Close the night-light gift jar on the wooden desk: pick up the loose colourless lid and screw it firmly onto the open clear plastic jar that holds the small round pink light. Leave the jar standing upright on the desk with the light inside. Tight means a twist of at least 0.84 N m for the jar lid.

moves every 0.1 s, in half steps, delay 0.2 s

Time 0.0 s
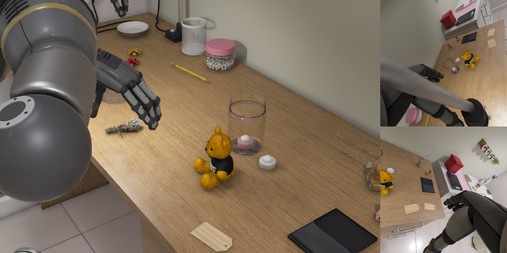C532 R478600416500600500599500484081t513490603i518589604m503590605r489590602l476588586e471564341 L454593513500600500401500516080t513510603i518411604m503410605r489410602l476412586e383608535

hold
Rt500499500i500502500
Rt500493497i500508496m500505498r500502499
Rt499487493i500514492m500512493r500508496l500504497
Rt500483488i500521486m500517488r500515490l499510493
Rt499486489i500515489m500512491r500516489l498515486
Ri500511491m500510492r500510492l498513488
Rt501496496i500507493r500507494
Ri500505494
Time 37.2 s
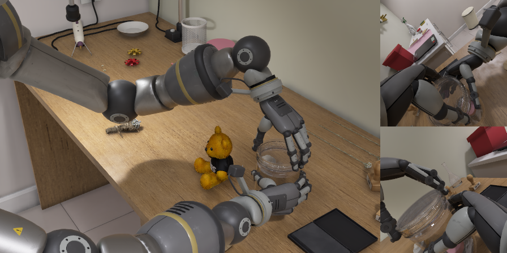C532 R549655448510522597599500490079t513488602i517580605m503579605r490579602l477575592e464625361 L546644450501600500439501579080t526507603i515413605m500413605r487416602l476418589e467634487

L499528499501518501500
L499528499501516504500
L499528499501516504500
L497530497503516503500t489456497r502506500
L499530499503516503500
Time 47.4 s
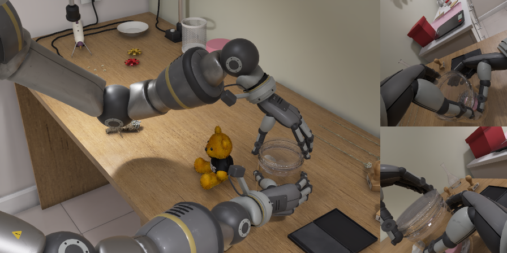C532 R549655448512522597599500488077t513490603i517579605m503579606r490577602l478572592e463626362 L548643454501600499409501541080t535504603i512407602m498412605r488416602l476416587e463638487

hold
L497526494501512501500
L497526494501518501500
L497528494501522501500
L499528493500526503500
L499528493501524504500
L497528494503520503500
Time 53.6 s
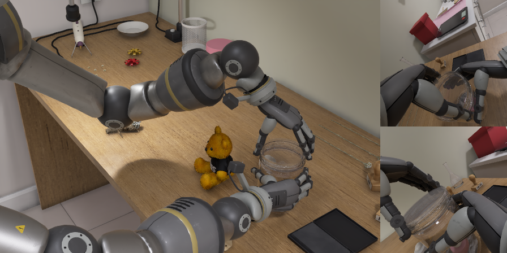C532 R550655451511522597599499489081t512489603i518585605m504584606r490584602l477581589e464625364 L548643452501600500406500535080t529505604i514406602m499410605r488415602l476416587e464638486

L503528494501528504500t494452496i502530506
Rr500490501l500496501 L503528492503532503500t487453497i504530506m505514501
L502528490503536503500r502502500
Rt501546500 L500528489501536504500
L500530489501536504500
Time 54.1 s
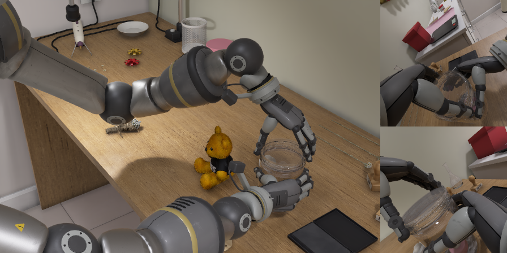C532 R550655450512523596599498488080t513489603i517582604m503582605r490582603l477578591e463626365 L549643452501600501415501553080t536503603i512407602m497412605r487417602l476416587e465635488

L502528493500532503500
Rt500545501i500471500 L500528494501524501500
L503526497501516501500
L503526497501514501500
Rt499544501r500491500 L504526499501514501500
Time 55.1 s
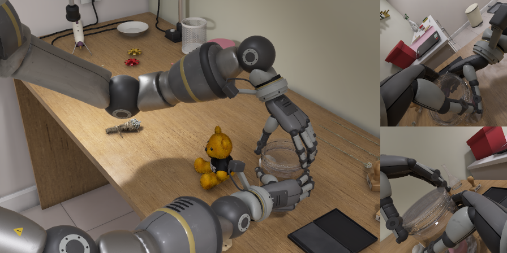C532 R551655450514523596599497486080t513489603i518582605m503582605r490581602l477577591e463627365 L549644451500600500434500575076t541501602i512411603m499413605r488416602l476416587e468632488

L504528501503524500500
L506526503501522501500
R493502507 L507526504501516501500
hold
L508526506501506499500
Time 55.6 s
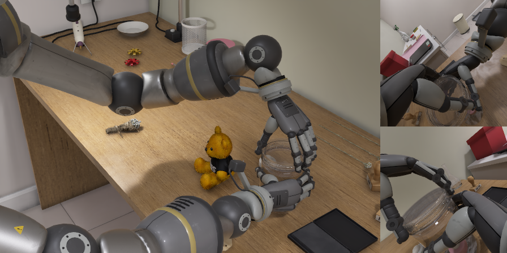C532 R551655451514523596599498487080t513489603i518582605m503582605r490582603l477578591e463626365 L549644450500600500448500585070t544497602i515415605m500415605r489416602l476416587e470630487

Ri500470499m501473497r500489501
hold
L503504500500496500500t490479503i501511503m502505501r501500500
L501506501500488500500t500501500i500500501m500500501r499500500
L503508506501482499500i500499500m500499500r500499500l500499500
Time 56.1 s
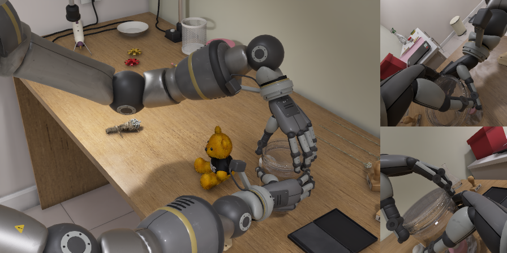C532 R551655451513523596599498487081t513489603i518583605m503582605r489582603l477578591e463626365 L549644450500600500449500586069t544496602i515415605m500415605r489416602l476416587e470630487

L500502508501478499500l500499499
L498498507500476500500t499498501i499500500m499498499r500498500l500498499
L498498507500476500500t497499501r500498500l500498498
L500500508500474500500t497504500i499498499m500495498r500494500l500494496
L500502508500472500500t486512500i500494497m502492497r500491498l500489493
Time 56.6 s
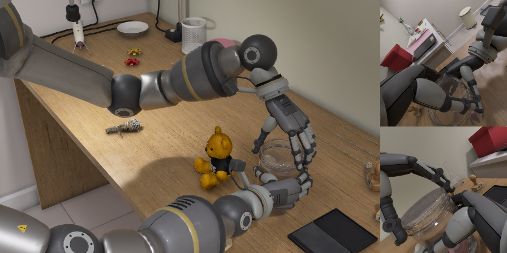C532 R550655452511523597599499489080t513488602i518581605m504580606r490580603l477577591e464625364 L549643451500600501434499575077t545501601i516411604m500413605r489415602l476414587e467633489

L501504507500466500500t473518497i501490494m502489495r501489495l499487490
Rt499545502i499473499m500476497r501492500l500498501 L503504503500458500500t477516496i501490492m502493496r501493496
L501504499500450500500t484507497i502491492m502497498l500496496
L501504499500446500500t493501499i501498497m501500500l501499500
L500504500500450500500t495500499i500509506m501504502r500503502l501503503
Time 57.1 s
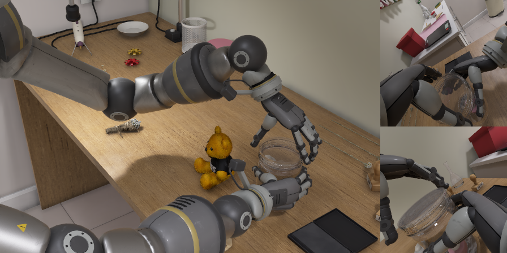C532 R550655451511523597599499489080t513487602i518580605m503580606r490579603l477576591e464625364 L549643452500600501414500551080t519519599i517402599m502402600r490403598l475400576e465636488

L500504500500458500500t497497501i500508506m500507504r500507504l501506506
L500504500500472500500t498494503i500509505m500510504r500510504l500508507
L501502499500486500500t500491505i500507503m500510503r500511503l500509506
Lt500492504i500509503m500510501r500510501l500509506
Lt500494503i500506502m500504501r500510500l500508505
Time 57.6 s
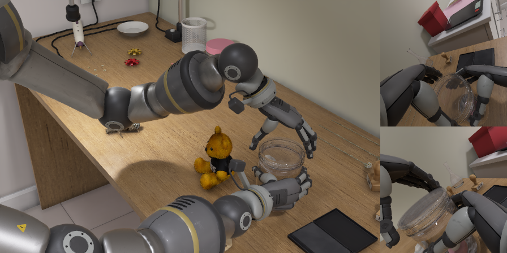C532 R550655451511523597599499489080t513487602i517580605m503580606r490579603l477576591e464625364 L549643452500600500401500516080t512515600i518409603m503411604r490411602l476407582e464638485

Lt500490502i500506502m500506501r500501500
Lt501471503i499514503m500510501
Lt503455500i499522503m500515500r500498500
L499508501501506501500t502458500i499524503r500506501
L500514503501516501500t502451499i499532502m501524498r500507501l501502501
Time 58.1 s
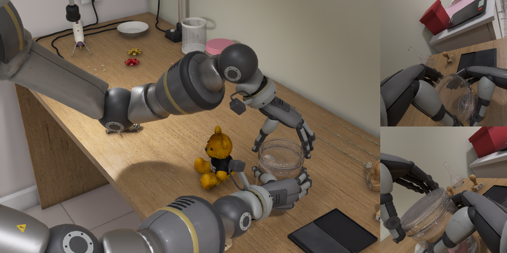C532 R550655451511523597599499489080t513487602i518580605m503580606r490579603l477576591e464625364 L549643452500600500401500515080t512510603i518412604m503414605r490417602l476417588e464638484

L503518503499524501500m501525498r500507501l501505502
L504522504499532501500t499451498m502523498l501506502
L503524503501538501500t495449499i501529502m502520499
L501526501501542501500t490448499r501502500
L501526501500538503500t484449498
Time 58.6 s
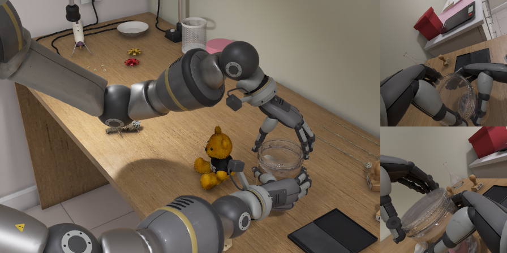C532 R550655451512523597599498488080t512487602i518580605m503580606r490580603l477576591e463626365 L549643453500600500406500533080t522512602i515414604m501417605r489422603l477423591e464636487

Rt500545502i500474499r500491501 L500526500500528503500t492449499i502529502r501504500
R503504500500500500500 L503504500500496500500
hold
hold
Lt493449499m503519499r500505500
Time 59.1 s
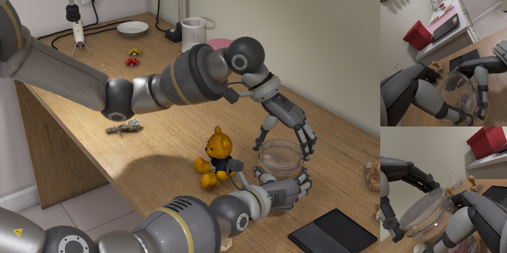C532 R550655451515522596599497485080t513487602i519580605m504579606r490579603l477576591e461629366 L550643454500600500410500543080t526511603i515414604m500417605r489423603l477424591e465636488

hold
hold
L500512500500510500500t494449499i501529502
L500518500500516500500
L500522500500522500500
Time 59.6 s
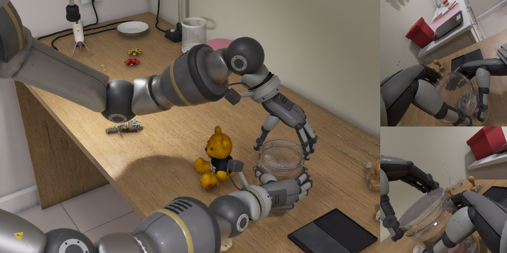C532 R550655451515523596599497486080t513487602i518580605m504580606r490579603l477576591e462628366 L550643454500600500410500544080t527511603i515414604m500417605r489423603l477424591e465635489

L501524499500526500500
L501524499501528501500i502530502r501505500
L501526499501528501500t485450500m504517499
L500528497501528501500t481451500r501505499
L500528497500528503500t482452500r501503499
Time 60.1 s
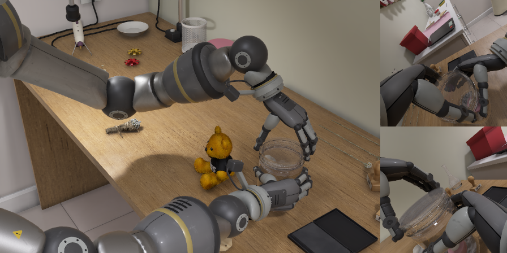C532 R550655451515523596599497485080t513487602i518580605m504580606r490579603l477576591e462628366 L551643454501600500419501558080t537509601i512414604m499419605r488426603l477424591e466633490

L499528496500530503500r501498500
L499528496501528501500
L497526494503524503500
L497526494503520503500t478454501i506529503r502502500
hold
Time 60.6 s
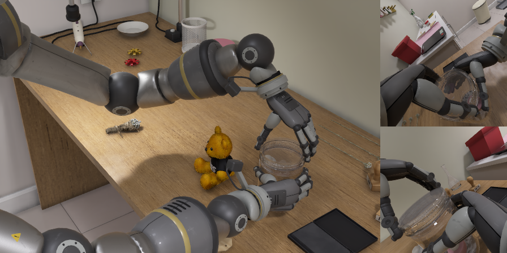C532 R551655451517523596599497484080t514487602i518580605m504580606r490579603l477576591e461629367 L551644454502600499429502570076t543506600i510414603m497420604r488426603l477424591e467631490

L496528496500516503500
Rm500477497r500492500l501499500 L496528496501516504500
L496528496503516503500
Lr501500500
hold
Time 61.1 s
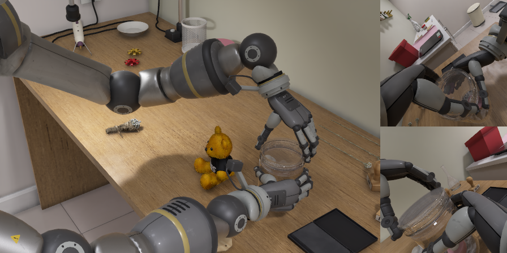C532 R551655451517523596599497483080t514487602i518580605m504580606r490579603l478576591e461630367 L552644454502600500432501574075t545505600i509413603m497420604r488426603l477424591e468631490

hold
L496526496501504504500
Rt497546502r500491501l501498501 L496524496501494504500
L496522496501488504500r501502500
Rt497534504i499481500m500482498r500493500 L494518497503484503500
